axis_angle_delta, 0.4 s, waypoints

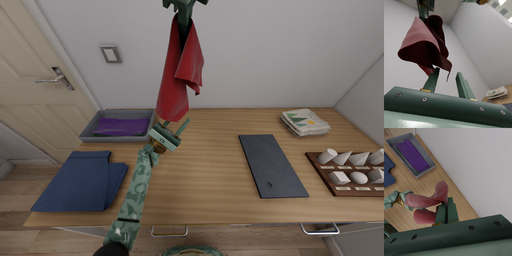R 544 18 540, 58 13 -81, 77 -41 49, 2. L 505 36 286, 43 -64 64, -35 -77 -54, 40. Base. Head 0 46. Camera 146 0 598, 70 0 -72, 0 -100 0

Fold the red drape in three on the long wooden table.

right position: 0.0 0.0 0.0; gripper: 0.4
left position: 0.1 -0.6 0.6; rotation: -0.25 -0.89 -0.38 0.6
base: 0.0 0.0 0.0
